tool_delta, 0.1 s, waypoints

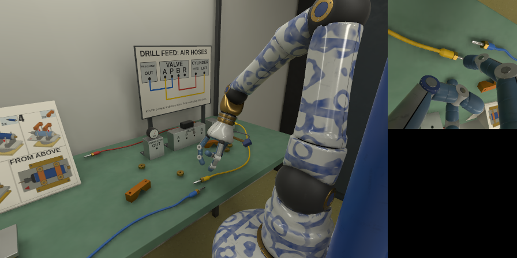R 49 365 608, -34 91 -23, -76 -41 -50, 36, tips 0 29 102, 22 12 147, -22 12 146. Base. Camera 1277, 0 36 93, 100 1 0

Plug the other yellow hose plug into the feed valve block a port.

R496489528500500500499t500500500i500500499m500500499 B500500500
